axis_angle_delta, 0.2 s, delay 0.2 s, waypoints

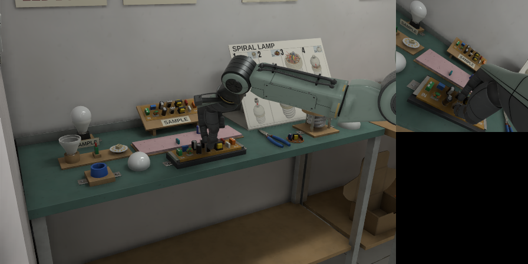R 453 -271 54, 3 -8 -100, 34 -94 8, 2, tips 20 41 148, 21 72 150, 8 52 82, -13 49 75. Base. Camera 482 715 472, 0 -93 -37, -100 0 1

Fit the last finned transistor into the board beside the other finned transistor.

position: -0.1 0.1 1.0; gripper: 0.6; thumb: 0.0 -0.3 0.1; index: 0.0 0.2 0.0; middle: 0.0 0.0 0.7; ring: 0.0 0.0 0.5
base: 0.0 0.0 0.0
